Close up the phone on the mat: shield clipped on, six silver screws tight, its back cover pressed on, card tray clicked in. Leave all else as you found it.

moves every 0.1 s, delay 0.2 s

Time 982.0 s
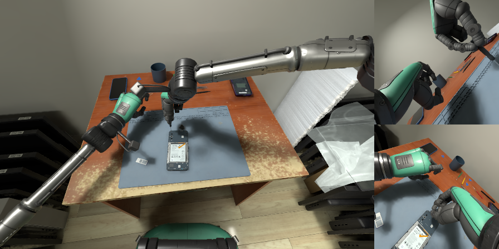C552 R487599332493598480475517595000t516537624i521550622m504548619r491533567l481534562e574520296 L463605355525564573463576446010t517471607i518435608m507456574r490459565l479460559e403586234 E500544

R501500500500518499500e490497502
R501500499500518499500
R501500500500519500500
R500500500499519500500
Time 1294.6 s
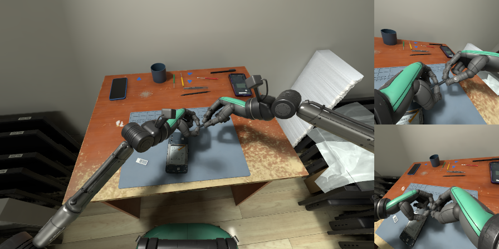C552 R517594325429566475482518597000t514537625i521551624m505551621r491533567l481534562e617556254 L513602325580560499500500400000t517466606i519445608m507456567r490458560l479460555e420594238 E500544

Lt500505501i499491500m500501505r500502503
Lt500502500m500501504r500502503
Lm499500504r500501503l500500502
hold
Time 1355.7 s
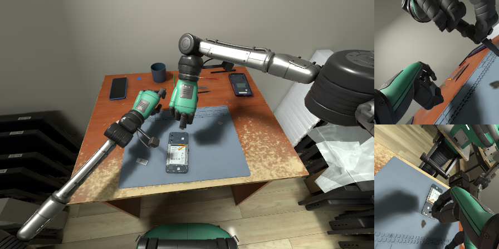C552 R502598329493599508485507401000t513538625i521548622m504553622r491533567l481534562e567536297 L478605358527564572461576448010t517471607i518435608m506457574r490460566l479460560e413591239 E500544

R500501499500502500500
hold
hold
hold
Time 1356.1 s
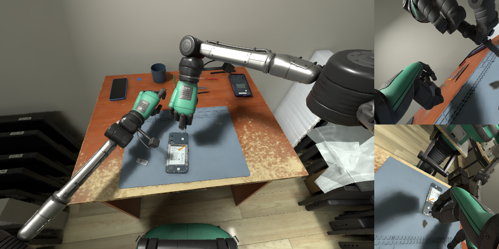C552 R502598329494599509480507402000t513538625i521548622m504553622r491533567l481534562e567536297 L478605359527564572461576448010t517471607i518435608m506457574r490460566l479460560e413591239 E500544

R500500500500502500500
R500500499500503500500
R500500499500503500500
hold
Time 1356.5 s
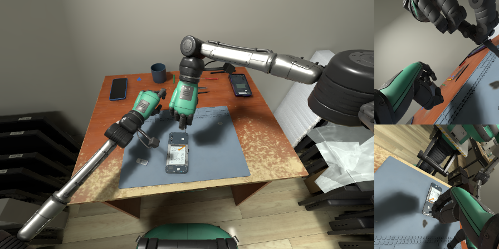C552 R502599329494599509478507403000t513538625i521548622m504553622r491533567l481534562e568536297 L478605359527564572461576448010t517471607i518435608m506457574r490460566l479460560e413591239 E500544

hold
R500500500500502500500
R500500500500503500500
R500499500500503500500
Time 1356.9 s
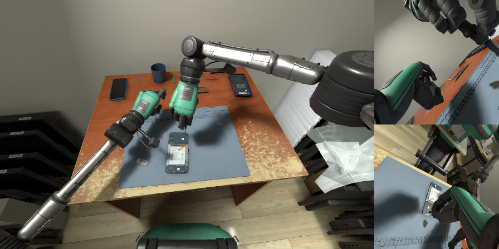C552 R502599329494599509476507403000t513538625i521548622m504553622r491533567l481534562e568536297 L478605359527564572461576448010t517471607i518435608m506457574r490460566l479460560e413591239 E500544

hold
hold
hold
R500500500500502500500
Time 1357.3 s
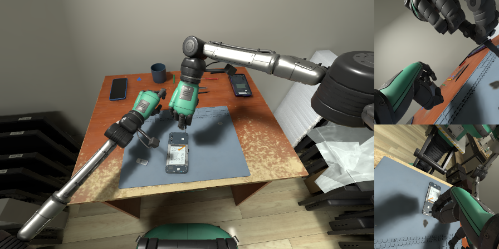C552 R502598329495599509473507404000t513538625i521548622m504553622r491533567l481534562e569536297 L478605359527564572461576448010t517471607i518435608m506457574r490460566l479460560e413591239 E500544

R500500500500504500500
hold
hold
R500500499500502500500
R500500499500503500500
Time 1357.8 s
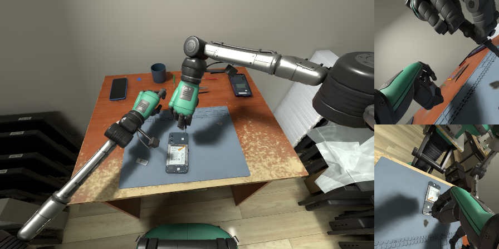C552 R502599329495599509470507405000t513538625i521548622m504553622r491533567l481534562e570536297 L478605359527564572461576448010t517471607i518435608m506457574r490460566l479460560e413591239 E500544

R500499499500503500500
R500499500
hold
hold
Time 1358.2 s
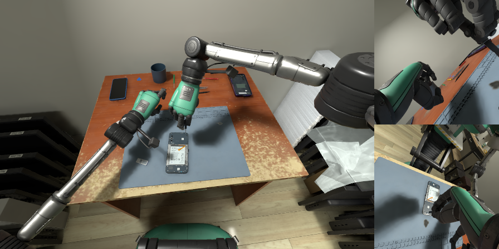C552 R502599329495599509467507406000t513538625i521548622m504553622r491533567l481534562e571537296 L478605359527564572461576448010t517471607i518435608m506457574r490460566l479460560e413591239 E500544

hold
R500500499500502500500
R500500499500504500500
hold
hold
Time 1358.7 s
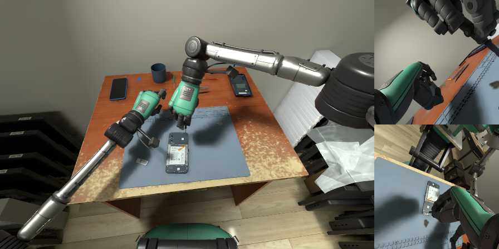C552 R502599329496599510464507407000t513538625i521548622m504553622r491533567l481534562e571537296 L478605359527564572461576448010t517471607i518435608m506457574r490460566l479460560e413591239 E500544

hold
R500500500
hold
hold
hold
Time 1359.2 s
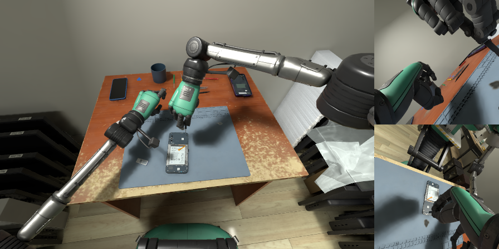C552 R502599329496599510463507407000t513538625i521548622m504553622r491533567l481534562e572537296 L478605359527564572461576448010t517471607i518435608m506457574r490460566l479460560e413591239 E500544

R500500500
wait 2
R500501500
R500501500500504500500
R499500500500508500500
R500500500500513500500
R499500499500515500500e512498498
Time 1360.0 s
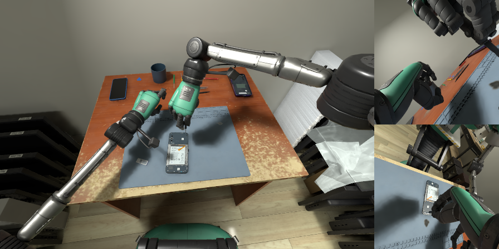C552 R502599329496599510459507409000t513538625i521548622m504553622r491533567l481534562e573537296 L478605359527564572461576448010t517471607i518435608m506457574r490460566l479460560e413591239 E500544

R500500499499517500500
R499500499499517500500
R499500500500517500500
R499500499500517500500
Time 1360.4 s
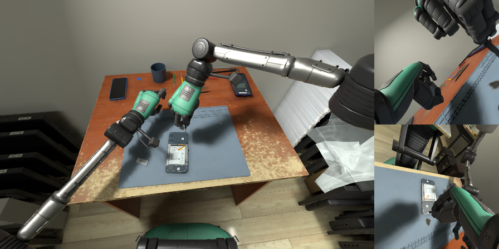C552 R502599329499600510437507423000t513538625i521548622m504553622r491533567l481534562e578536295 L478605359527564572461576448010t517471607i518435608m506457574r490460566l479460560e413591239 E500544

R499500499500517500500
R499500499500517500500e512496496
R499500500500516500500
R499500500500516500500
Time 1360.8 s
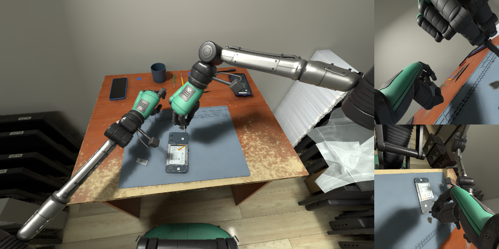C552 R501599328501599510422507437000t513538625i521548622m504553622r491533567l481534562e583536293 L478605359527564572461576448010t517471607i518435608m506457574r490460566l479460560e413591239 E500544

R499500499500514500500
R499500500500511500500
R499500500500506500500
hold
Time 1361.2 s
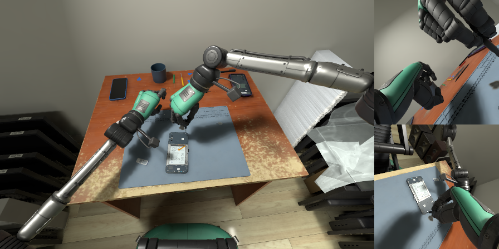C552 R501599328504599509411507455000t513538625i521548622m504553622r491533567l481534562e586535292 L478605359527564572461576448010t517471607i518435608m506457574r490460566l479460560e413591239 E500544

hold
hold
R500500499500504500500
R499500499500509500500
R499500500500514500500
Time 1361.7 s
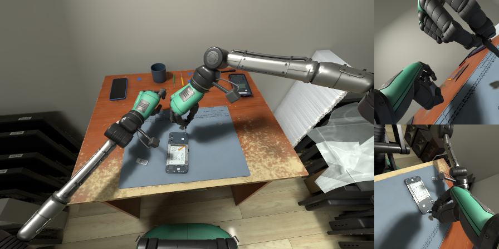C552 R501599328504599509411507456000t513538625i521548622m504553622r491533567l481534562e587535291 L478605359527564572461576448010t517471607i518435608m506457574r490460566l479460560e413591239 E500544

R499500500500516500500e508493497
R499500500500517500500
R498500500500517500500
R498500500500518500500
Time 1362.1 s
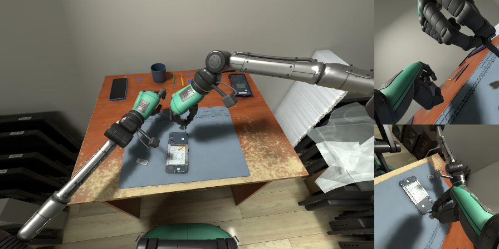C552 R500599328506599508404508474000t513538625i521548622m504553622r491533567l481534562e590533290 L478605359527564572461576448010t517471607i518435608m506457574r490460566l479460560e413591239 E500544

R499500501500518500500
R499500501500518500500e505490498
R499500501500517500500
R499500500500517500500
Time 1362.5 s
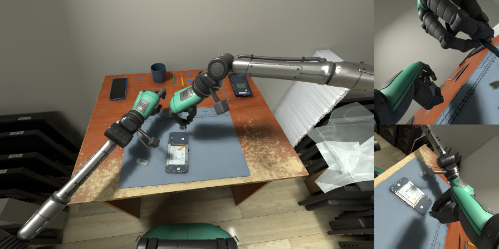C552 R500599328508599507400508498000t513538625i521548622m504553622r491533567l481534562e592530289 L478605358527564572461576448010t517471607i518435608m506457574r490460566l479460560e413591239 E500544

R499500501500517500500
R499500501500515500500
R499500501500512500500
R499500500500507500500
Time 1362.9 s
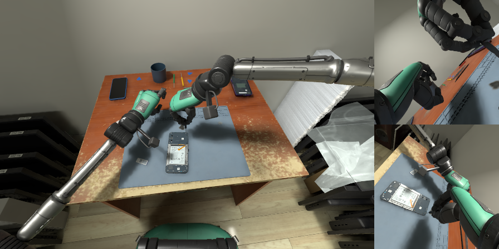C552 R500599328509599505403508522000t513538625i521548622m504553622r491533567l481534562e593527289 L478605358527564572461576448010t517471607i518435608m506457574r490460566l479460560e413591239 E500544

hold
hold
hold
R501500500500505500500e500495500
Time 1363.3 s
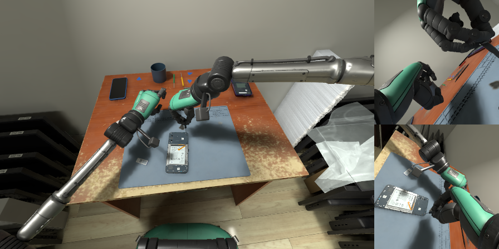C552 R499599328509599504405508530000t513538625i521548622m504553622r491533567l481534562e593526289 L478605358527564572461576448010t517471607i518435608m506457574r490460566l479460560e413591239 E500544

R501500501500510500500
R500500501500514500500
R499500501500517500500
R499500501500519500500
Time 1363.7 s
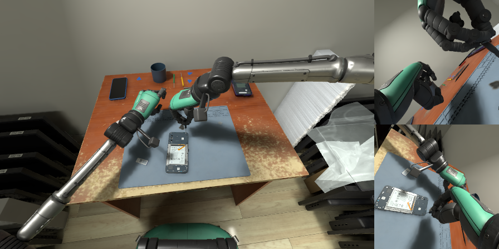C552 R500598329510599503408508538000t513538625i521548622m504553622r491533567l481534562e592525289 L478605358527564572461576448010t517471607i518435608m506457574r490460566l479460560e413591239 E500544

R499500501500520500500
R499500501500520500500
R499500501500520500500e494499503
R500500501500519500500
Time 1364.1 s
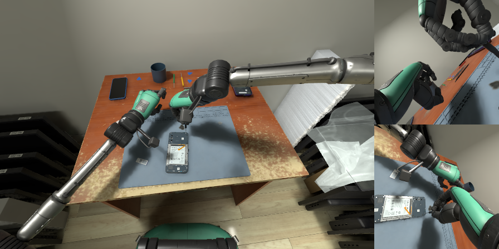C552 R499598329510599500421508561000t513538625i521548622m504553622r491533567l481534562e591525290 L478605358527564572461576448010t517471607i518435608m506457574r490460566l479460560e413591239 E500544

R500500501500519500500
R500501501500519500500
R499500501499520499500
R500500502499520499500
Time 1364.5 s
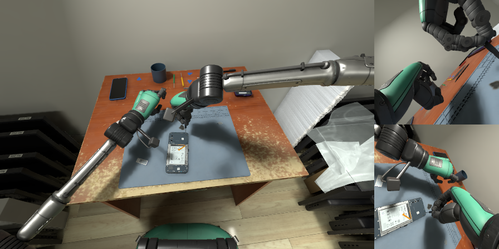C552 R499599330510599497443508582000t513538625i521548622m504553622r491533567l481534562e589525291 L478605358527564572461576448010t517471607i518435608m506457574r490460566l479460560e413591239 E500544

R500499502500519500500e488499505
R500500501500519500500
R500499501500519500500
R500500501500517499500
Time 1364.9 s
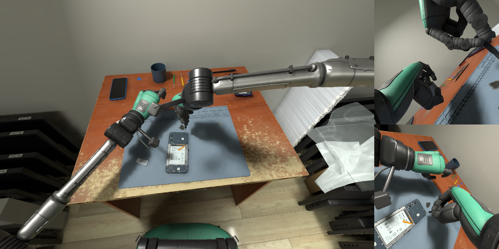C552 R499599330509599495464508593000t513538625i521548622m504553622r491533567l481534562e584526293 L478605358527564572461576448010t517471607i518435608m506457574r490460566l479460560e413591239 E500544

R500500501500513499500
R500500500500507500500
hold
hold
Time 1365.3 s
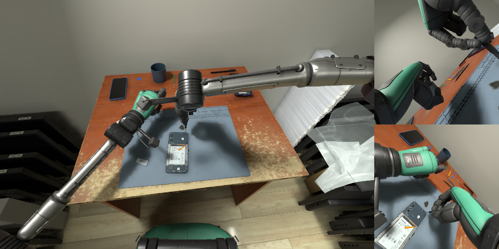C552 R499599331508599492485509599000t513538625i521548622m504553622r491533567l481534562e581527294 L478605359527564572461576448010t517471607i518435608m506457574r490460566l479460560e413591239 E500544

hold
hold
hold
hold
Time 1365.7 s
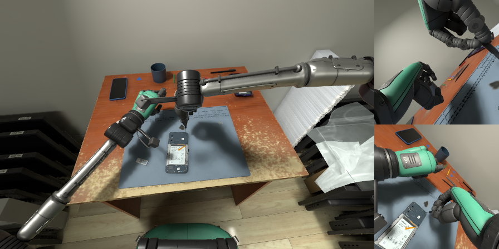C552 R499599331508599492485509599000t513538625i521548622m504553622r491533567l481534562e581527294 L478605359527564572461576448010t517471607i518435608m506457574r490460566l479460560e413591239 E500544

hold
hold
hold
hold
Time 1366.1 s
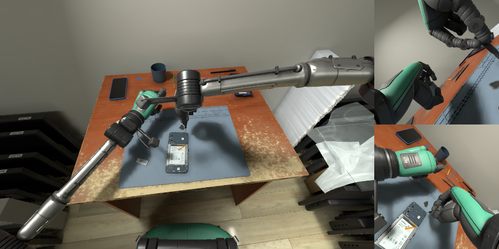C552 R499599331508599492485509599000t513538625i521548622m504553622r491533567l481534562e581527294 L478605358527564572461576448010t517471607i518435608m506457574r490460566l479460560e413591239 E500544

hold
hold
hold
hold
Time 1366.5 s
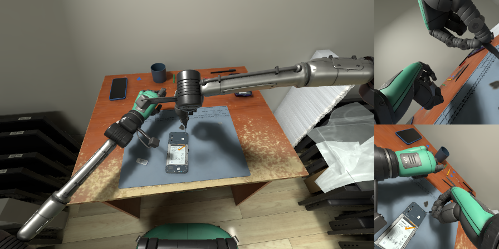C552 R499599331508599492485509599000t513538625i521548622m504553622r491533567l481534562e581527294 L478605358527564572461576448010t517471607i518435608m506457574r490460566l479460560e413591239 E500544

hold
hold
hold
hold
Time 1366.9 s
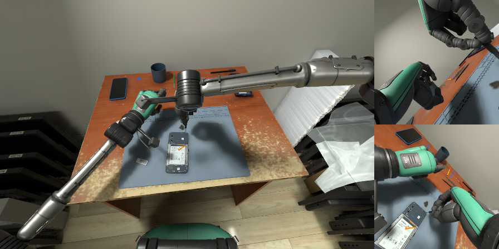C552 R499599331508599492485509599000t513538625i521548622m504553622r491533567l481534562e581527294 L478605358527564572461576448010t517471607i518435608m506457574r490460566l479460560e413591239 E500544

hold
hold
hold
hold
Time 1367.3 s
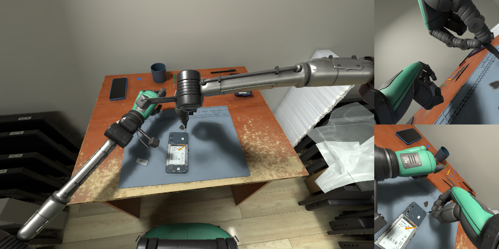C552 R499599331508599492485509599000t513538625i521548622m504553622r491533567l481534562e581527294 L478605358527564572461576448010t517471607i518435608m506457574r490460566l479460560e413591239 E500544

R500498499500501499500
R499497499
R499497499501498500500
R500498499500492500500
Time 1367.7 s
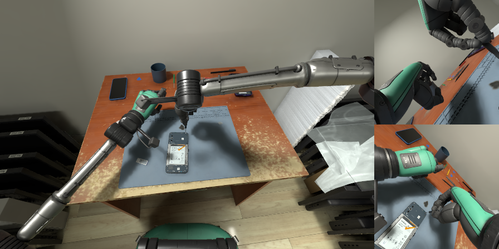C552 R499598330509599492486509599000t513538625i521548622m504553622r491533567l481534562e580526295 L478605358527564572461576448010t517471607i518435608m506457574r490460566l479460560e413591239 E500544

R500498498500481500500
R500498497500471500500e518494493
R501499496500458500500
R501500496500450501500e524493489
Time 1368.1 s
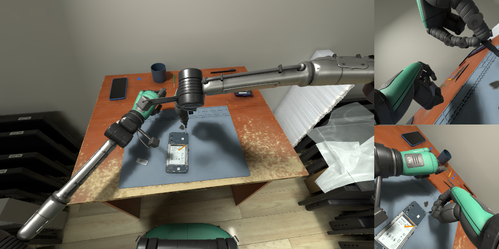C552 R499598330510599494469509595000t513538625i521548622m504553622r491533567l481534562e584525293 L478605358527564572461576448010t517471607i518435608m506457574r490460566l479460560e413591239 E500544

R502500496500450501500e517490491
R502499498501454501500e510491494
R502498498500456501500
R502500498500457501500
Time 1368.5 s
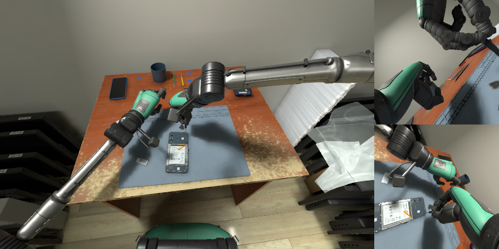C552 R500597328511599502414509550000t513538625i521548622m504553622r491533567l481534562e591522289 L478604359527564572461576448010t517471607i518435608m506457574r490460566l479460560e413591239 E500544

R502500498500457501500e501525500
R503500499500454501500e495535502
R505500499500448500500
R504500500500444501500
